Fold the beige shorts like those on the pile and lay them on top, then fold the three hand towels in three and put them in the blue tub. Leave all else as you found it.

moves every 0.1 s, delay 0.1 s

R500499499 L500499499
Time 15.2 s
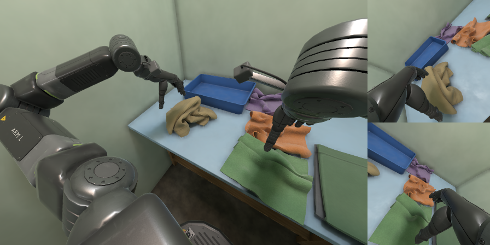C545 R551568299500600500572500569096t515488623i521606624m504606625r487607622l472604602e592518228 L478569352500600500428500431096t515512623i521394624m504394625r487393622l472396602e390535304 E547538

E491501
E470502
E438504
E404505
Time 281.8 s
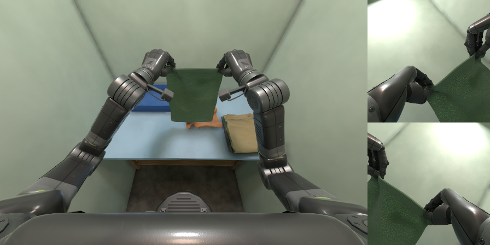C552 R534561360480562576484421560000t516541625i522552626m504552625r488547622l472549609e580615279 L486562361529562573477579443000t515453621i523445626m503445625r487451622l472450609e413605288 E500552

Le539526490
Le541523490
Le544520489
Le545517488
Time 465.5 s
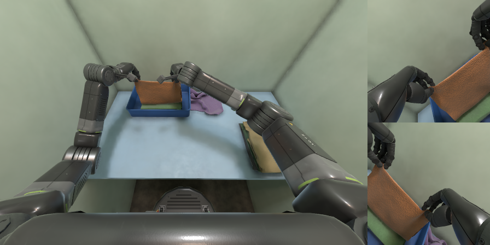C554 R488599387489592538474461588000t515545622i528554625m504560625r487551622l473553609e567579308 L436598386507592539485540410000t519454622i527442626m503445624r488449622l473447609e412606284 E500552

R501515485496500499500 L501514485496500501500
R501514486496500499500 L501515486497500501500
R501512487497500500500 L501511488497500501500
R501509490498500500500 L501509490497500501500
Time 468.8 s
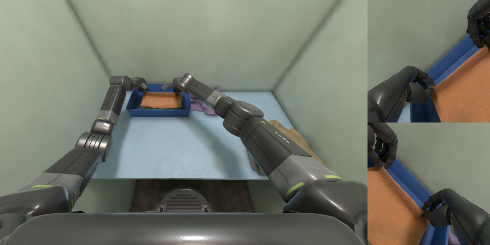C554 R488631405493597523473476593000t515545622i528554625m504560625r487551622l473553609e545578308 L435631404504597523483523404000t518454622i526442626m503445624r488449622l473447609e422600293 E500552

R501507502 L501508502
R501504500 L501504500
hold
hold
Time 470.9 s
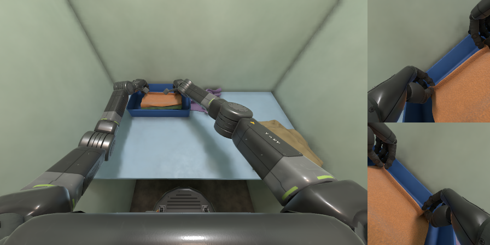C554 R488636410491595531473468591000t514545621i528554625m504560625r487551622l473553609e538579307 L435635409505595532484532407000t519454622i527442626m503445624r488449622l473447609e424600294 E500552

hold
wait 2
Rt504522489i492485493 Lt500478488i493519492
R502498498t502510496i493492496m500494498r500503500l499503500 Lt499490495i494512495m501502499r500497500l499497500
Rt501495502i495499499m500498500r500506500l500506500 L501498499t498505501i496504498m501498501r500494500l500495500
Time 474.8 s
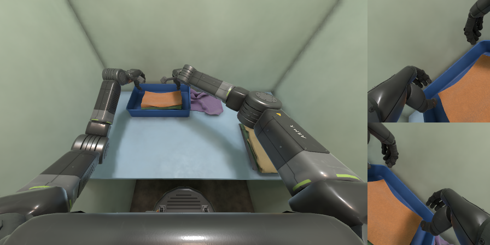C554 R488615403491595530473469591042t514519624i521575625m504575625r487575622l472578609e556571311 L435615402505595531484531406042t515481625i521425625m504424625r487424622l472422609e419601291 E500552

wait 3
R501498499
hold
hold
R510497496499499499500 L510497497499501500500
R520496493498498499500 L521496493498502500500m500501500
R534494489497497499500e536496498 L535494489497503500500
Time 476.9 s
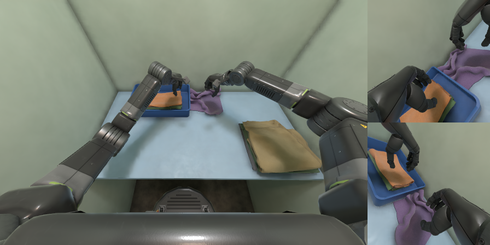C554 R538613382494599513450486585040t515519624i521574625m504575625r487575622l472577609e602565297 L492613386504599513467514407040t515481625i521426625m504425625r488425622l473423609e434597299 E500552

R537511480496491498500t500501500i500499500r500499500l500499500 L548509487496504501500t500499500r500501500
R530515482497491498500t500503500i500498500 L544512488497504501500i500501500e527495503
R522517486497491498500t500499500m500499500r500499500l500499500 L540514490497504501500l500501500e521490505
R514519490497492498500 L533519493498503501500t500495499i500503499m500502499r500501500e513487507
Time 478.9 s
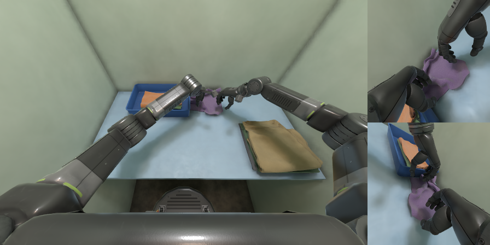C554 R555628373497600503433495574036t515521624i521572625m504573625r487573621l472575609e611570287 L521628379503600505459505409036t515478624i521428626m504427625r488427622l473425609e450590303 E500552

R499505501 L498506501e499496502
R498510502501500501500 L497511502e497495503
R497513503501500501500 L496513504e497494504
R497515504501500501500 L497515503501501500500e498495503
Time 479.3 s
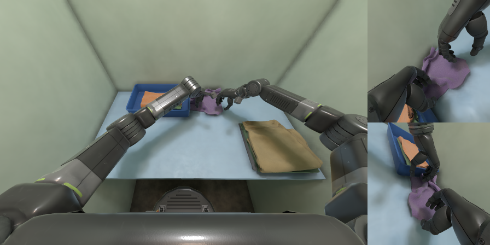C554 R555631374496600504433494574036t515521624i521572625m504573625r487573621l472575609e611571288 L521632380502600505459505409036t515478624i521428626m504427625r488427622l473425609e450589304 E500552

R497515504502500501500 L497515503e499494503
R498513503 L497514503e500495502
R498512502 L497512502e502497501
R498509502501500501500 L498508502e502498501
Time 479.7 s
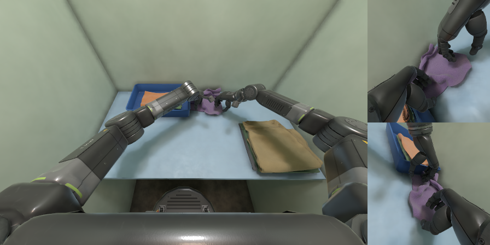C554 R554637375495600506433492574036t515521624i521572625m504573625r487573621l472575609e609574288 L520638382502600506458506410036t515478624i521428626m504427625r488427622l473425609e449587305 E500552

R498505501 L498505501e502497501
R499503500 L499503500e501498501
Le501499500
hold
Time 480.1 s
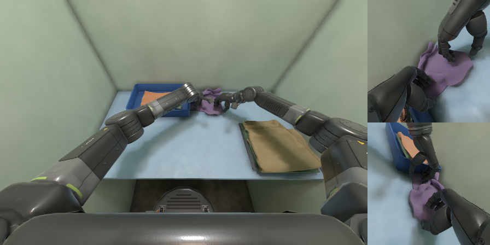C554 R554640376494600507433491573036t515521624i521572625m504573625r487573621l472575609e607576289 L520640383502600506458506410036t515478624i521428626m504427625r488427622l473425609e449586305 E500552

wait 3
R499499499 L499500499
R499502499 L499502499
R499504499 L499504499501500499500
R499505499 L500505499e501499500
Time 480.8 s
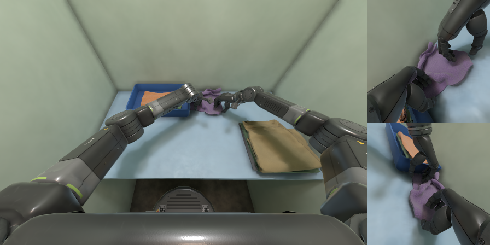C554 R554640376494600507433491573036t515521624i521572625m504573625r487573621l472575609e607577289 L520641383502600506458506409036t515478624i521428626m504427625r488427622l473425609e449586305 E500552

R499505499 L499505499e502497501
R499505499 L499504499e502496501
R499505499 L499505498e502498501
R499505499 L499505498e502497502
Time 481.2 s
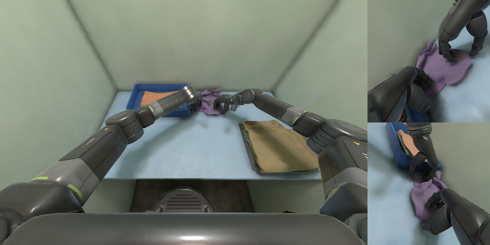C554 R554643376494600507433491573036t515521624i521572625m504573625r487573621l472575609e606578289 L520644383503600506458507410036t515478624i521428626m504427625r488427622l473425609e449586305 E500552

R499505499 L499505499e502497501
R499504499500501499500 L499505499500499500500e503497501
R499498499500500500500 L499499499500500500500e502500500
Li500499499
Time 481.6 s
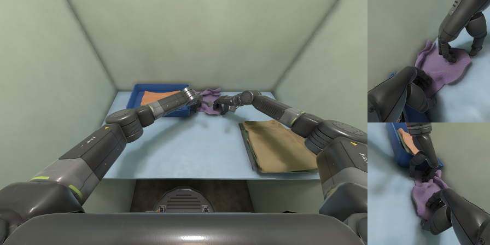C554 R554645377494600507433491574036t515521624i521572625m504573625r487573621l472575609e606579289 L520645383503600507458507409036t515478624i521428626m504428625r488427622l473425609e449585306 E500552

R500498500500500500500
hold
R499498498
hold
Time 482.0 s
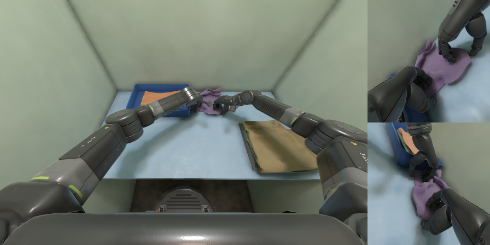C554 R554645376494600507433491574036t515521624i521572625m504573625r487573621l472575609e606579289 L520645383503600506458507410036t515479624i521428625m504428625r488427622l473425609e449585306 E500552

Rt500501500i500498500m500498500r500498500l500497500 Lt500499500m500502500r500502500l500502500
Rt500502500i500499500m500500501r500494500l500494500 L499499499500499500500t500498500m500501500r500505500l500505500
Rt500509499i500495500m500498500 Lt501491499i500503500m500502500l500505500
R499499499t500502500i500499500m500498500r500499500l501500500 L499499498t501483496i500508499m500504499r500504500l500504500
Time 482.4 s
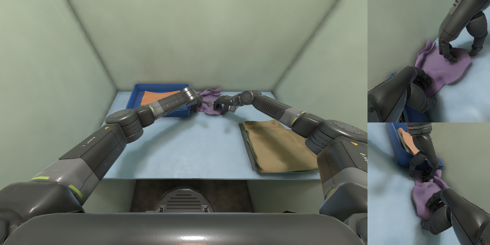C554 R554645376494600507433491574034t515522624i521571625m504572625r487570621l472571609e606579289 L520645383503600506459507409034t515477624i521427625m504429625r488430622l473428609e449585306 E500552

R499500499t500505499i500497499r500497500l500497500 Lt501480494i500510498m500506498
R499501499t501510498i500494499m500495499r500496500l500496500 L498500499t499505501i500499500m500501500r500498500l500498500
R499502499t501509498m500496499 Lt499508503i500497501r500501500l500501500
R499502499t500504500i500497500m500498500 L499500499t499508503i500497501m500499501r500503500l500503500
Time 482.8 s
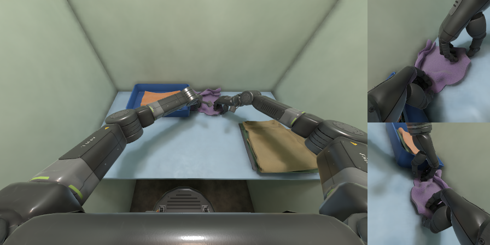C554 R554645376494600507433491574021t516531623i521566624m504568625r487566621l472567609e606579289 L520645383503600507459507409017t516465622i521434624m504433624r488431622l473429609e449585306 E500552

R499503499i500499500m500499500r500497500l500497500 L499501499t500503501i500500501m500499501
Rt499497501 L499502499r500503500l500503500
Rt499496501r500497500l500497500 Lt500503501l500502500
Ri500501501 Lr500501500
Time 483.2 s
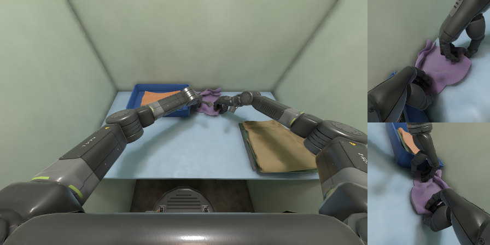C554 R553646377494600507433491574017t516533623i521563624m504566624r487562621l472564609e606579289 L520645383503600507459507409022t515469623i521432625m504432625r488435622l473433609e449585306 E500552

Rm500500501 Lt500502501m500501500
R501503498t499495502r500501500l500501500 Lt500499500i500501500r500501500l500501500
Rt499496502m500500501r500504500l500504500 L499502498t500497500i500502500m500502500
R501503497t499498501i500499500r500500501l500501500 L499501498t501491498i500506499m500504499r500501500
R501503497t500503499i500496499m500498499r500497500l500498500 Lt502484495i500510497m500506498l500501500
Rt500510497i500492498m500496499l500496500 L498501498t503476490i500514495m500508497r500502500l500502500
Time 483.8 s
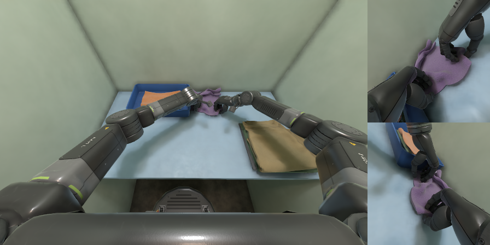C554 R554646377494600507433490574016t516534623i521563625m504566625r487563622l472565609e606579289 L520645383503600507459507409014t515464622i521435625m504434625r488437622l473435609e450585306 E500552

R501503497t501517494i500489497m500494498 L498501498t502479491i499513496m500507498r500502500
R501502497t503525489i499486495m500493498 Lt502482492i499512496m500506499r500502500l500502500
Rt503522490i499486495m500493498r500499500l500498500 L498502498t502483492i499513496r500502500l500502500
R501502497t503521490r500498500 L498502497t502482491i500514495m501507498r500503500l500502500
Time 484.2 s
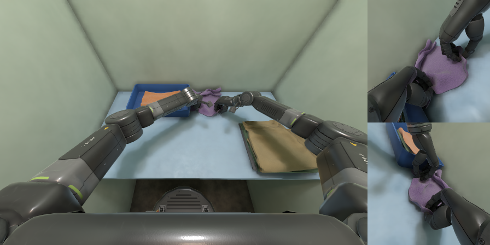C554 R554646376494600507433490574003t516542621i521559624m504561623r487559621l472561609e606579289 L520645382503600507459508409002t516455620i520438624m504439624r488439622l473437609e449586306 E500552

Rt503521490i500485495l500498500 Lt502482491i500515495l500502500
R501503498t503522489i500484494m501493498r500497500l501498500 Lt502481491l500502500
R501503498 L498502498i499516495m500507498r500501500
Rt503523489i499483494r500498500l500498500 Lt502481490r500501500l500502500
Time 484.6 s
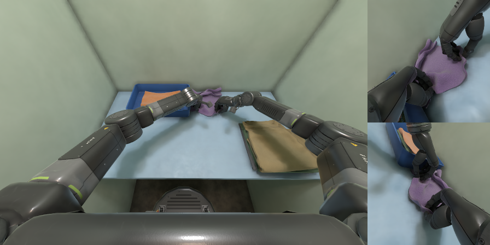C554 R554646376494600507433490574002t516542621i521559624m504560624r487557621l472559609e606579289 L520645382503600507459508409001t517454620i521438624m505439624r488441622l473439609e449586306 E500552

Rm500493498 Lt502480490m500508498r500502500
Rm500492497r500499500l500498500 Li500517494m500508497
R500503497t502524488i499482493r500498500 Ll500501500
Rm500492497l500498500 Li500518494m500509497r500501500l500501500
Lt502479489
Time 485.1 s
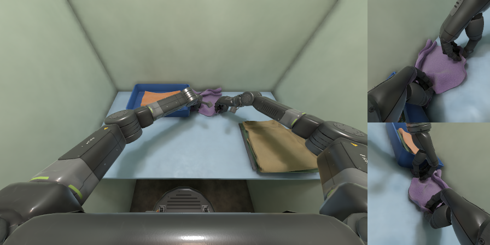C554 R554646376494600507433490574002t517542622i521559625m504560624r487555622l472557609e607579289 L520645382503600507459508409001t517455621i521438625m504440624r488443622l473441609e448586306 E500552

R500503498 Ll500501500
Ri497482493m501492497 Lt502478488i499518493m501509497r500501500l500501500
hold
R501501498t502525487r500499500 L498501498r500501500l500501500
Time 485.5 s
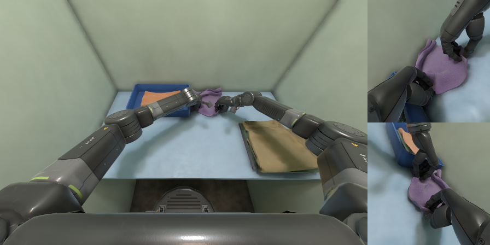C554 R554646376494600507433490574002t517542622i522558625m504559624r487554621l472555609e607579289 L520645382503600507459508409000t517455621i522439625m504441625r488444622l473442609e448586306 E500552

R502497497i499481492m500492497 L499497497500500500500t502477488
R504491497500501500500 L500491496501500500500i498518493r500501500
R505483497501502501500l500499500 L501484495502500499500
R505476497502503502500 L501478494503500498500i498519493m500509496l500501500
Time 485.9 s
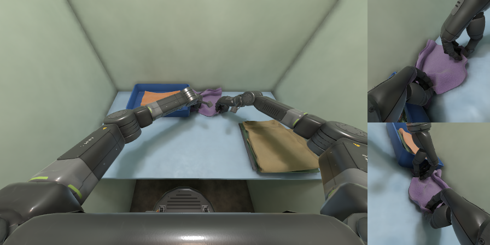C554 R555645375494600507433491574001t516542622i519559625m504558624r487553621l472555609e608579287 L519644381503600507459508409000t517455621i522439625m504441625r488445622l473443609e447586306 E500552

R502474496503503502500t504526487m501492497 L499476493503500498500
R502475495503503502500 L498476493503500498500
R501476496503503502500 L499477493503501498500t503476488m501509496r500501500
R501476497503503503500i500480492r500499500 L499477492504500498500
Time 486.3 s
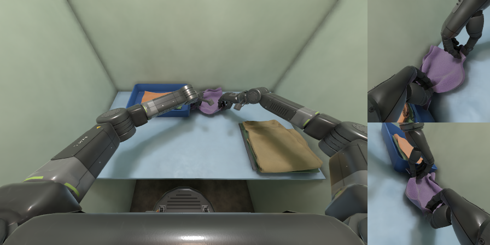C554 R557636374491599511437486576001t515543622i519559625m504558625r487553621l472554609e612575284 L520635379506599512459513410000t516455621i521439626m503441625r488446622l473444609e442584306 E500552

R500476496503503503500 L498477492504500499500
R500476495503503503500 L497477491504500498500i499520492m501510496l500501500e487494502
R500476496504504502500 L497477491505500498500
R500477496504504502500t505526487 L496478491505500498500
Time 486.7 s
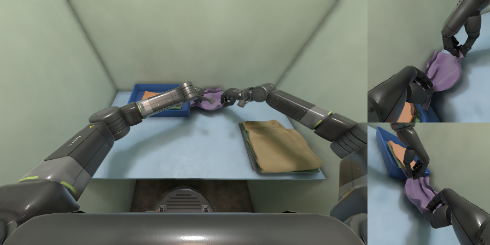C554 R557627373488598515441481578001t514543622i516559625m504558625r487552622l472554609e616572281 L520626377508598517459519411000t517454622i521439626m504441625r488447622l473444609e437583307 E500552

R500479496503504502500e507491494 L496480491504500498500r500501500
R500483496503503502500m501491496e506492495 L496483492503500498500
R499487497502503502500 L497487494503500499500
R499492498 L498491496502500499500
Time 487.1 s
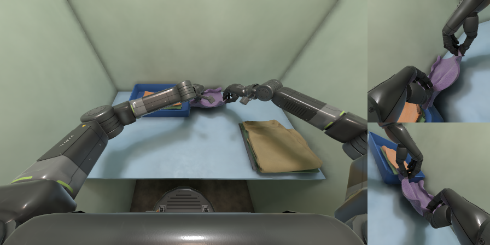C554 R558619372486597521445475580001t514543622i516559625m504558625r487552622l472554609e619569278 L519619374510597523460525412000t517454622i521439626m504441625r488447622l473445609e432582307 E500552

R499495499501501501500
Rm500491496
hold
hold
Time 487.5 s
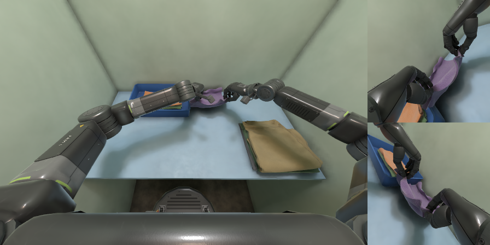C554 R557617372485596522447473581001t514543622i516559625m504558625r487552622l472554609e620568277 L518617373511596524460527412000t517454622i521439626m504441625r488447622l473445609e431582306 E500552

hold
B492500500
B477499501
B461498501
B451498502
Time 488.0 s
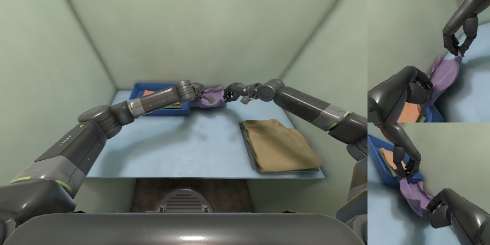C554 R557618371485597521447474581001t514543622i516559625m503558625r487552622l472554609e620568274 L518618372511597524460526412000t517454622i521439626m504441625r488447622l473445609e431582303 E500552

R500495494 B447498502
B452498502
B464498501
Rl500499500 B480499500
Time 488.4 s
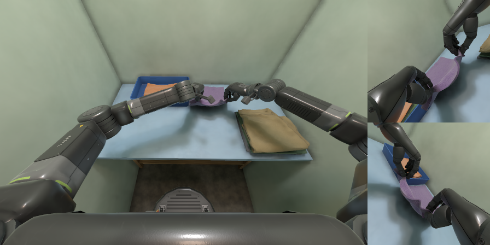C553 R558616372485596523447473580001t514543622i516559625m503558625r487552622l472554609e620568279 L518616373511596525460528413000t517454622i521439626m504441625r488448622l473445609e430582308 E500552

hold
hold
hold
hold
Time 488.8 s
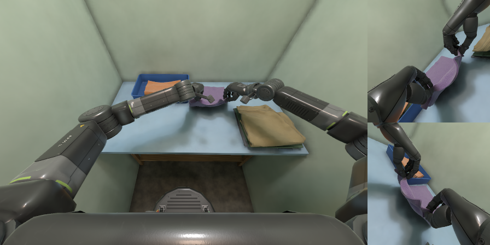C554 R557617373485596522447473581001t514543622i516559625m503558625r487552622l472554609e620569278 L518617374511596524460527412000t517454622i521439626m504441625r488448622l473445609e431582307 E500552

hold
L499497496
hold
hold
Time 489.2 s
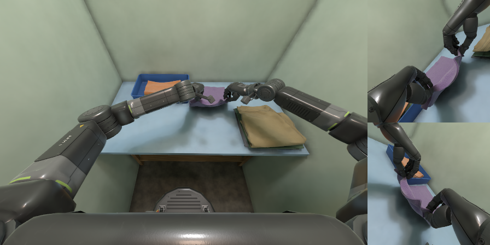C554 R557617372485596522447473580001t514543622i516559625m503558625r487552622l472553609e620568278 L518617373511596525460527412000t517454622i521439626m504441625r488448622l473445609e430582307 E500552

hold
hold
hold
hold
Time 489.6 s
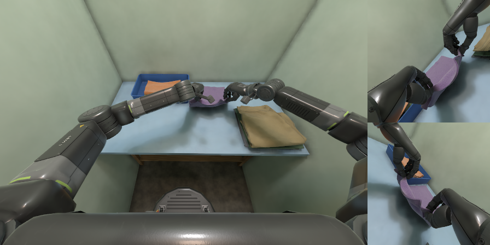C554 R557617372485596522447473581001t514543622i516559625m503558625r487552622l472553609e620568277 L518617373511596524460527412000t517454622i521439626m504441625r488448622l473445609e430582306 E500552

hold
R498492499501501501500 L496493499502500499500
R497485500503502502500 L494485499503499499500
R496475500505503503500 L491475499505499498500
